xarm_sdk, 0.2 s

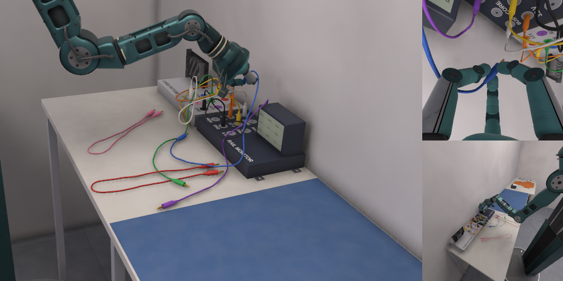R 546 -300 179, 77 8 -63, 6 98 20, 11, tips 0 -12 152, 15 8 153, -10 6 152. Base. Camera -589 -1072 677, 71 54 -45, 63 -77 6
arm.set_servo_cartesian([545.7, -299.9, 179.4, 162.3, 48.3, 162.9])
arm.set_gripper_position(62)
arm.move_thumb(0.0, -12.1, 151.8)
arm.move_index(14.6, 8.4, 152.9)
arm.move_middle(-10.5, 6.0, 151.6)
base.move(0.0, 0.0, 0.0)

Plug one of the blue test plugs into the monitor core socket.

arm.set_servo_cartesian([569.6, -303.5, 171.9, 183.8, 38.8, 190.1])
arm.set_gripper_position(2)
arm.move_thumb(0.0, 2.1, 144.4)
arm.move_index(-5.0, -3.4, 140.8)
arm.move_middle(8.2, -4.7, 139.9)
